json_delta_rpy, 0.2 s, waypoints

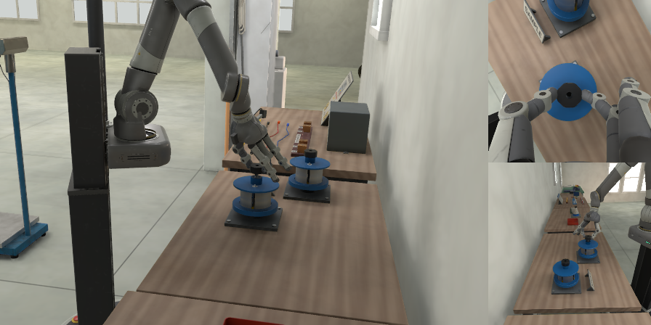R 425 -193 1008, 34 20 -92, 56 -83 2, 40, tips 0 -33 175, 30 102 174, 0 30 178, -30 96 176. Base. Camera -3 -1668 1508, 24 92 -31, 97 -24 4

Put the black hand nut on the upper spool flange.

{"arm": {"position": {"x": -1.2, "y": -0.6, "z": -4.1}, "rotation": {"roll": -0.1, "pitch": -0.1, "yaw": -0.1}, "grip": 0.17, "thumb": {"thumb_x": 0.0, "thumb_y": 20.6, "thumb_z": -6.5}, "index": {"index_x": 0.0, "index_y": 6.5, "index_z": -4.3}, "middle": {"middle_x": 0.0, "middle_y": -31.2, "middle_z": -11.8}, "ring": {"ring_x": 0.0, "ring_y": -0.1, "ring_z": 0.1}}}
